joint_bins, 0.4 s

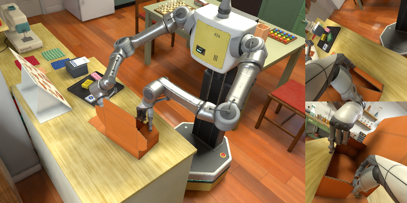R joints 51 39 -51 78 101 -52 -46, 691 -94 39, -3 27 -96, 26 93 25, 0, tips 19 44 122, 20 60 123, 7 49 67, -11 47 59. L joints 60 31 -63 106 66 -82 -29, 592 25 90, 27 35 -90, 22 89 41, 73, tips 9 10 133, 18 -110 135, 7 -47 80, -11 -44 72. Torso joints 789. Camera 1231 710 1096, -52 -53 -67, -74 68 4

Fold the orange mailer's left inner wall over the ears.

128 128 128 128 128 128 128 1 128 128 128 128 128 128 128 128 128 128 128 128 113 125 143 121 137 155 119 133 128 127 128 128 128 128 128 128 128 128 128 128 128
